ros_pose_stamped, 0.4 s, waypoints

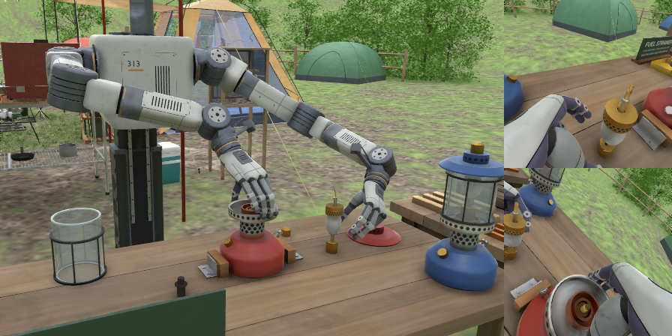R 590 125 147, 2 8 -100, 94 34 5, 96, tips 15 -18 120, 22 108 123, 3 107 125, -13 102 122, -28 101 104. L 612 384 68, -13 -65 -75, -98 20 0, 73, tips 15 -3 125, 24 -91 125, 6 -91 126, -10 -40 66, -21 -39 59. Base. Camera 1548 -340 524, -87 42 -26, 43 90 2
right_pose: {position: {x: 0.5902, y: 0.1250, z: 0.1474}, orientation: {x: -0.574, y: -0.818, z: -0.040, w: 0.014}}
right_gripper: {position: 0.0960}
right_thumb: {thumb_x: 0.0148, thumb_y: -0.0181, thumb_z: 0.1200}
right_index: {index_x: 0.0222, index_y: 0.1077, index_z: 0.1234}
right_middle: {middle_x: 0.0034, middle_y: 0.1066, middle_z: 0.1249}
right_ring: {ring_x: -0.0126, ring_y: 0.1017, ring_z: 0.1220}
right_little: {little_x: -0.0284, little_y: 0.1007, little_z: 0.1037}
left_pose: {position: {x: 0.6118, y: 0.3835, z: 0.0683}, orientation: {x: 0.591, y: -0.725, z: 0.223, w: 0.274}}
left_gripper: {position: 0.0734}
left_thumb: {thumb_x: 0.0149, thumb_y: -0.0025, thumb_z: 0.1245}
left_index: {index_x: 0.0235, index_y: -0.0906, index_z: 0.1252}
left_middle: {middle_x: 0.0064, middle_y: -0.0912, middle_z: 0.1255}
left_ring: {ring_x: -0.0098, ring_y: -0.0401, ring_z: 0.0661}
left_little: {little_x: -0.0210, little_y: -0.0387, little_z: 0.0591}
base: {forward: 0.0000, left: 0.0000, turn_left: 0.000}

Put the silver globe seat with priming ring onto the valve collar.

right_pose: {position: {x: 0.5895, y: 0.1250, z: 0.1468}, orientation: {x: -0.573, y: -0.818, z: -0.039, w: 0.014}}
right_gripper: {position: 0.0951}
right_thumb: {thumb_x: 0.0139, thumb_y: -0.0147, thumb_z: 0.1213}
right_index: {index_x: 0.0217, index_y: 0.1045, index_z: 0.1249}
right_middle: {middle_x: 0.0033, middle_y: 0.1044, middle_z: 0.1260}
right_ring: {ring_x: -0.0133, ring_y: 0.1010, ring_z: 0.1219}
left_pose: {position: {x: 0.6114, y: 0.3747, z: 0.0587}, orientation: {x: 0.591, y: -0.725, z: 0.223, w: 0.274}}
left_gripper: {position: 0.0666}
left_thumb: {thumb_x: 0.0149, thumb_y: -0.0060, thumb_z: 0.1245}
left_index: {index_x: 0.0235, index_y: -0.0856, index_z: 0.1251}
left_middle: {middle_x: 0.0064, middle_y: -0.0872, middle_z: 0.1255}
left_ring: {ring_x: -0.0099, ring_y: -0.0401, ring_z: 0.0662}
left_little: {little_x: -0.0207, little_y: -0.0387, little_z: 0.0591}
base: {forward: 0.0000, left: 0.0002, turn_left: 0.000}
